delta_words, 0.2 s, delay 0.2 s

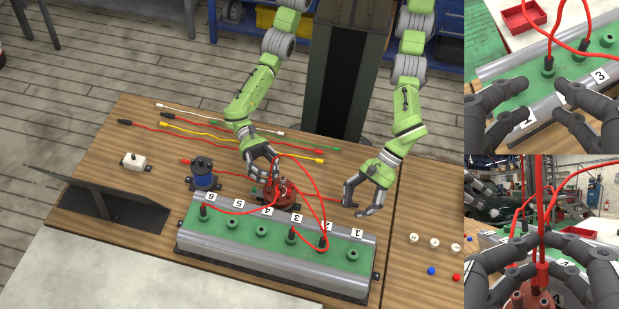R 82 1273 903, 39 0 -92, -92 -1 -39, 1, tips 19 -8 144, 18 9 145, -18 12 145, -18 -11 145. L 305 1229 759, -52 70 -49, -67 2 74, 25, tips 18 20 147, 18 -21 147, -18 -21 147, -18 20 147. Base. Camera 2252, -2 79 61, 100 2 0

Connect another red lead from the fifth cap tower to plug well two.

R left 1 down 1 close 1t500533476i500453457m500449457r500549458 L open 1i500500500m500500500r500500500 B500500500
